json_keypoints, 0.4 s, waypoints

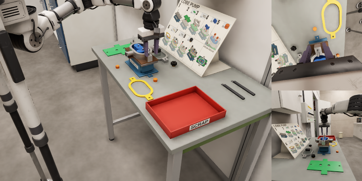R 668 -285 134, 0 0 -100, -94 34 0, 39. Camera -76 -941 633, 56 58 -58, 70 -71 -3
{"arm": {"points": [667.3, -284.2, 254.2, 695.4, -294.7, 134.4, 639.9, -274.8, 134.1]}}

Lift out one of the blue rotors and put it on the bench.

{"arm": {"points": [710.2, -167.1, 273.8, 737.6, -176.9, 153.7, 682.1, -157.0, 153.9]}}
